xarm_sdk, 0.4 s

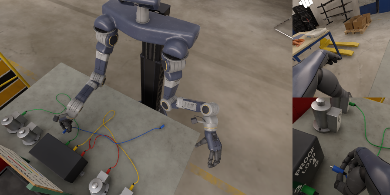R 585 -222 863, 44 22 -87, -2 -97 -26, 2, tips 19 34 106, 18 57 108, 6 46 62, -10 43 56, -22 42 50. L 356 538 974, 41 -4 -91, -61 -75 -25, 96, tips 15 12 123, 21 -106 124, 4 -106 125, -13 -107 122, -28 -104 102. Base. Camera 716 399 1838, -50 -27 -82, -49 87 1
right.set_servo_cartesian([584.7, -221.5, 863.3, -163.4, -24.6, -8.4])
right.set_gripper_position(21)
right.move_thumb(19.1, 33.9, 106.3)
right.move_index(18.4, 56.8, 108.0)
right.move_middle(6.5, 45.7, 61.8)
right.move_ring(-10.4, 43.3, 55.5)
right.move_little(-22.0, 42.4, 50.0)
left.set_servo_cartesian([356.3, 538.1, 973.9, -164.9, -19.3, -44.3])
left.set_gripper_position(850)
left.move_thumb(15.0, 12.0, 123.1)
left.move_index(21.1, -105.6, 124.2)
left.move_middle(4.0, -106.2, 125.3)
left.move_ring(-12.6, -106.9, 121.5)
left.move_little(-28.1, -104.4, 102.2)
base.move(0.0, 0.0, 0.0)

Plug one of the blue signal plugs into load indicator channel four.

right.set_servo_cartesian([592.5, -220.9, 857.6, -164.2, -19.4, -8.2])
right.set_gripper_position(0)
right.move_thumb(20.1, 41.5, 102.8)
right.move_index(19.9, 48.7, 103.4)
right.move_middle(6.5, 45.2, 62.2)
right.move_ring(-10.6, 42.8, 55.7)
right.move_little(-22.0, 42.5, 49.8)
left.set_servo_cartesian([356.2, 538.3, 973.9, -164.9, -19.3, -44.3])
